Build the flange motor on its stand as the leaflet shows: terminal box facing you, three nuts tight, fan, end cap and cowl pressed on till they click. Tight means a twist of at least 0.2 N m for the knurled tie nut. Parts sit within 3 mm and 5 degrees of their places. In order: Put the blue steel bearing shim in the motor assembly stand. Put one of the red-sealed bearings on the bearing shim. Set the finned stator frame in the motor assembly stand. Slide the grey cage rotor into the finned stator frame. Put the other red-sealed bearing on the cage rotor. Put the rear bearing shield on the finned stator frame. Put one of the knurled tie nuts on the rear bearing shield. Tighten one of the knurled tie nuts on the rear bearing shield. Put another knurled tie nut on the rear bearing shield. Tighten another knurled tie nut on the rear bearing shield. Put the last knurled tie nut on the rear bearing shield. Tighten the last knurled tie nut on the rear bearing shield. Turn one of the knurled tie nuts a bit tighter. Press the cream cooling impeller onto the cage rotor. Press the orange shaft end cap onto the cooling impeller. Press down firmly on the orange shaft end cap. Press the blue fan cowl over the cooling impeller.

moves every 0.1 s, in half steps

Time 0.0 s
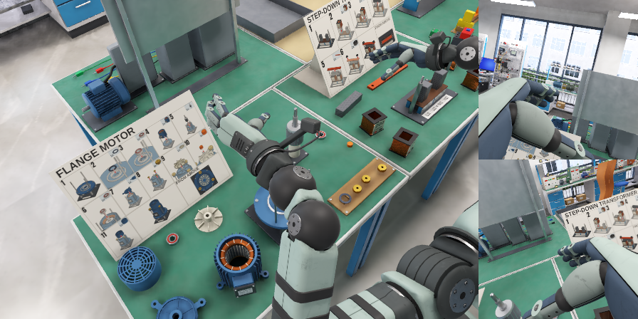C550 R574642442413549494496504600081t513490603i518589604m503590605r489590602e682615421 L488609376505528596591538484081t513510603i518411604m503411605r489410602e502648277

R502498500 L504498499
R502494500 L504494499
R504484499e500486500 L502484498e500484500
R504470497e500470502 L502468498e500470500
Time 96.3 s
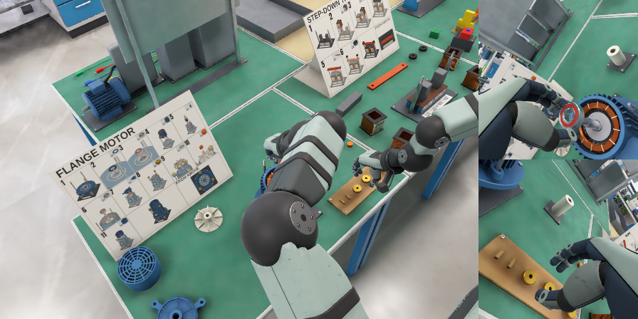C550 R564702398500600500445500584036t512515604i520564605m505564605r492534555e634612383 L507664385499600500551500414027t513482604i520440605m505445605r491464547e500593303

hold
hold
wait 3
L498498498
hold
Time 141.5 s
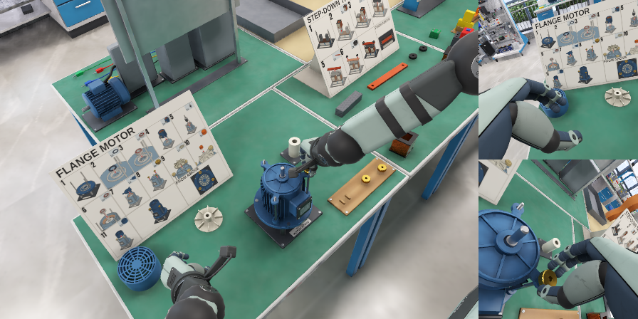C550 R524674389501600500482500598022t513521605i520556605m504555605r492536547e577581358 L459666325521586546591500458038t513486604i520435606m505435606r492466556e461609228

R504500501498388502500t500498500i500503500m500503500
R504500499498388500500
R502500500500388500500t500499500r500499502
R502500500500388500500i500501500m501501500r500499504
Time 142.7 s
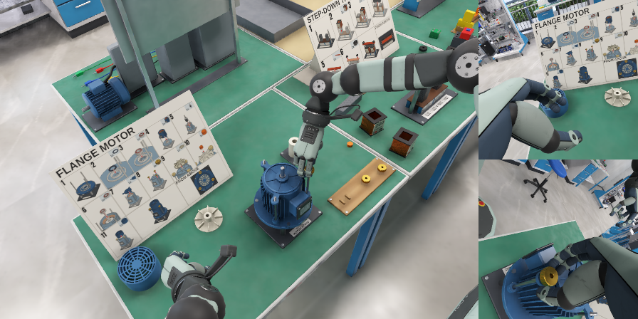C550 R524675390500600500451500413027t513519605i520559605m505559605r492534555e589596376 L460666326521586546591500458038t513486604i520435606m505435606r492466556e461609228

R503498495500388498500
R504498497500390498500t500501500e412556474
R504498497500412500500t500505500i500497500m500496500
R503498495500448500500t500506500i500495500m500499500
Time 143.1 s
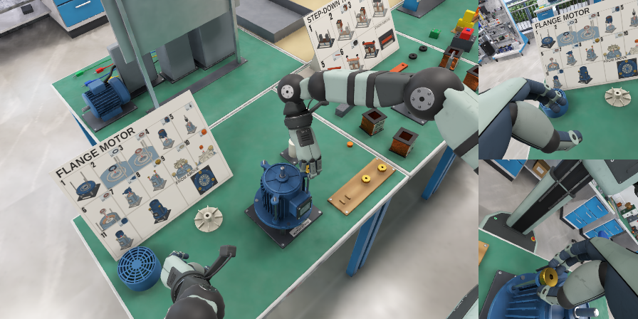C550 R524674389499600500529500404023t513521605i520558605m505557605r492534555e572606372 L459666326521586546591500458038t513486604i520435606m505435606r492466556e461609228

R506500497502476500500
Rt500501500i500500499m500499500
Rt500506498i500498499m500496499r500500499
Rt501511497i499496499m500494498r500500497
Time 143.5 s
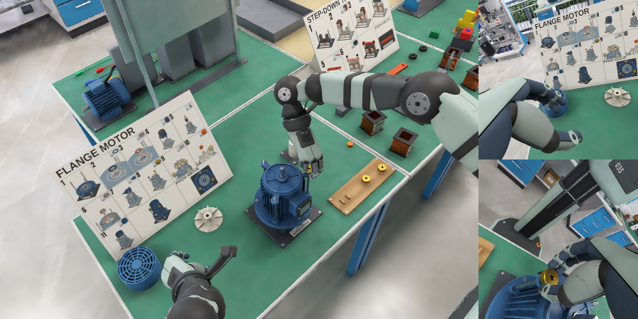C550 R525675389500600500535500406020t513523605i520556605m505556605r492534555e570607370 L460666326521586546591500458038t513486604i520435606m505435606r492466556e461609228

Rt501510497
Rt500507498i499498500m500496499
Rt500508498i500497500r500500498
R504498497i500497499r500500498
Rt500510498i500496499m500495499r500500498
Rm500495498r500500498
hold
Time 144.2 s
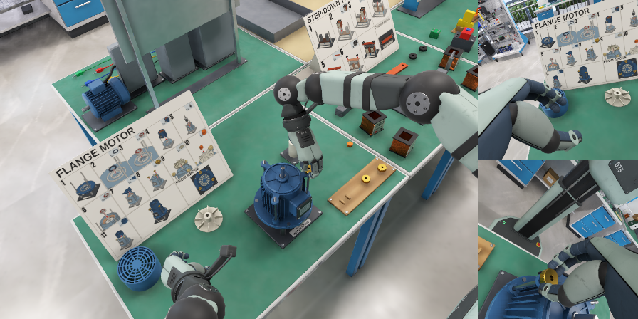C550 R524675389500600500535500406019t513524605i520555605m505556605r492534550e570606370 L460666326521586546591500458038t513486604i520435606m505435606r492466556e461609228

Rr500501498
R504498497500510500500
R504500497500550500500
R504500497498590500500
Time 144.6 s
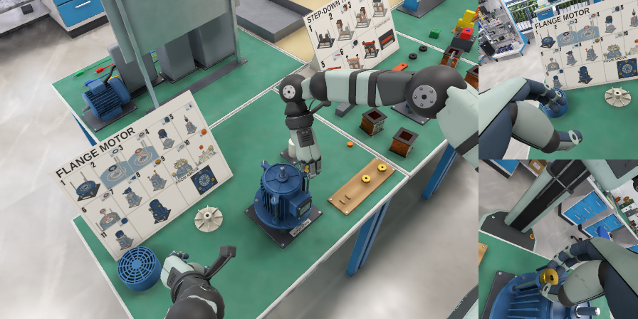C550 R524675389500600500511500401019t513524605i520555605m505555605r492535548e573605372 L459666326521586546591500458038t513486604i520435606m505435606r492466556e461609228

R504498499498608502500t501510497m500496499r499501499
R504498499500610502500
R502498500500612500500t502510497m500495499
R502498500498612500500t503511497i499496499m500494498r500501499
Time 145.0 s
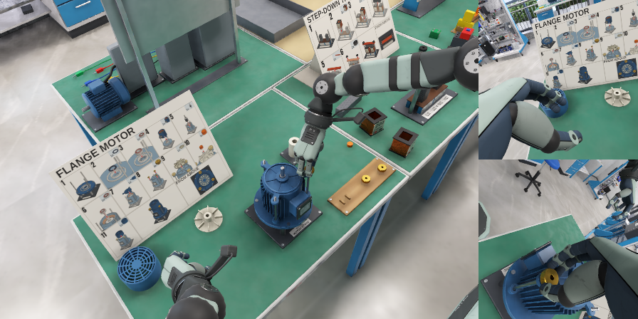C550 R525675389500600500436500423019t512524604i520555605m505556605r491536547e591595376 L460666326521586546591500458038t513486604i520435606m505435606r492466556e461609228

R502498500500612502500t503513496i499495498m500493497
R502498502500612502500t503514496i499494498
R502498502500612500500
R502498500500610500500t502513496m499493498e523478489
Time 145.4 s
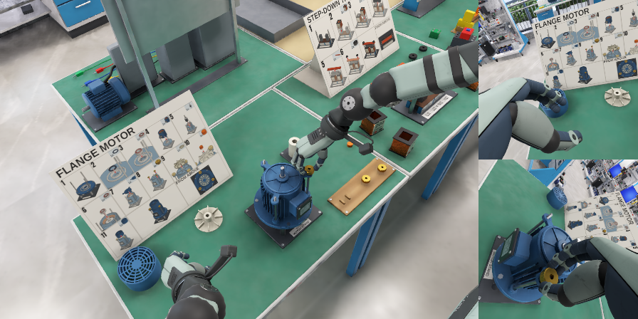C550 R525675389501600499400501494018t514525604i521555605m506556605r491536547e605589376 L460666326521586546591500458038t513486604i520435606m505435606r492466556e461609228

R500498500500610500500
R500498500500612502500
R500496500502612502500
R500496500502612500500
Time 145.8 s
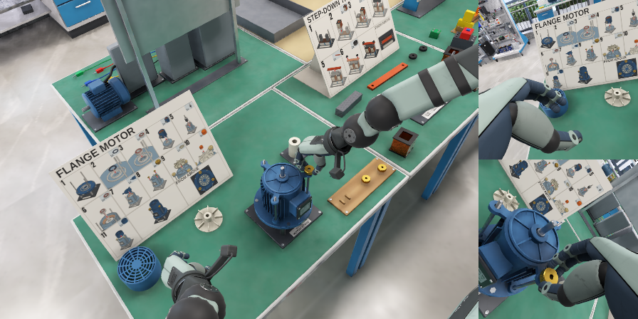C550 R525675389500600500427500568018t514525604i521555605m505555605r491536547e599582370 L460666326521586546591500458038t513486604i520435606m505435606r492466556e461609228

R500498500500612500500t500508498i498496499m500496499
R500498502500612502500
R502498502500612502500t500510497i499495499m500495498
R504498501500604500500t501508498i500497499m500497499
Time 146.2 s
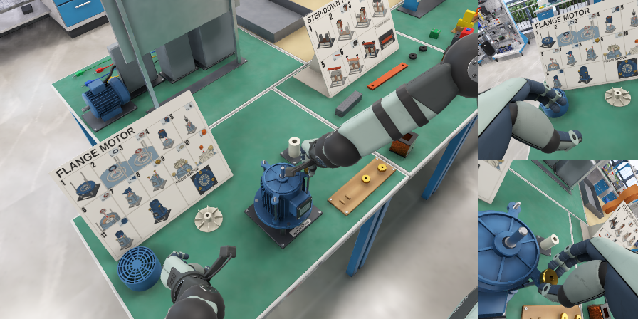C550 R524675389500600500498500600019t513524604i520555605m505555605r491536547e576582358 L459666325521586546591500458038t513486604i520435606m505435606r492466556e461609228

R504496499500574500500t501503500i500499500m500499500
R504496499500530500500t501500500i500501500m500501500
R504498499500466500500t501500500i500501500e527492516
R504498499500414500500t501500500i500502500m500501500
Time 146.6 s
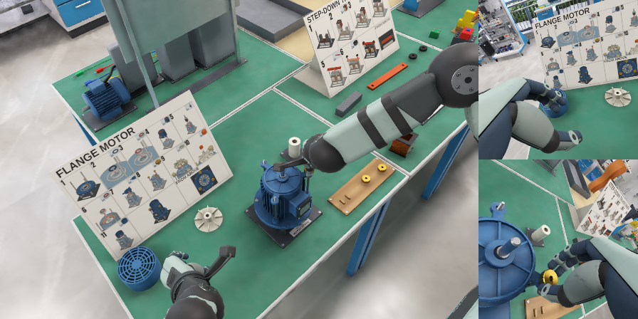C550 R524675389500600500501500600021t514522605i520556605m505557606r491536547e571584356 L459666325521586546591500458038t513486604i520435606m505435606r492466556e461609228

R506498499500392500500t500499500m500501500
R506498501500390500500t500498500i500502500m500502500
R504500501500388500500i500501500
R502500500500388500500m500502500r500499501
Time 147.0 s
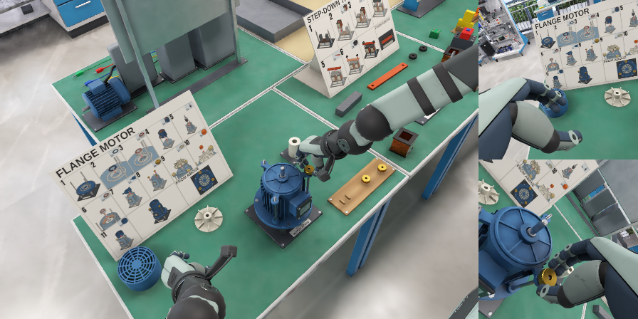C550 R525674389501600500429500570025t514520605i520558605m505558606r491536547e592580366 L460666326521586546591500458038t513486604i520435606m505435606r492466556e461609228

R502500500500388500500t499499499r500499504e595536555
R502500502498388502500t499499500
R504500501498388502500i500501501r500499505
R504500499500386502500r500499504
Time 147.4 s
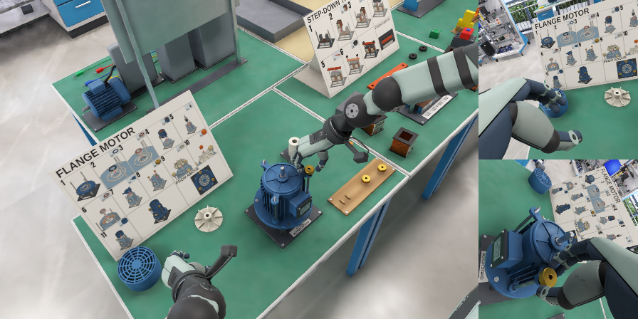C550 R525674389500600500400500497027t513519605i520559605m505559606r491535552e607587375 L460666326521586546591500458038t513486604i520435606m505435606r492466556e461609228

R502498500500386500500i500501500r500499504
R500500500500388500500m501500500
R500500498500388500500r500500502
R504500497500388500500
